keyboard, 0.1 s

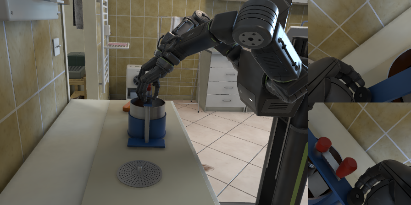R -10 276 1057, 2 100 0, -96 2 -28, 31, tips 13 18 104, 17 63 105, 3 62 105, -11 60 102, -23 62 92. L -8 275 860, 2 100 0, 96 -1 27, 30, tips 11 -19 104, 18 -62 105, 3 -61 105, -11 -58 102, -23 -60 92. Base. Camera 1275, 1 32 95, 100 -4 0

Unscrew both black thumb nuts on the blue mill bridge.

R> e12 z2 L> e12 z2 thumb 1 1 0 middle 0 -1 0 ring 0 -1 0 little 0 -1 0
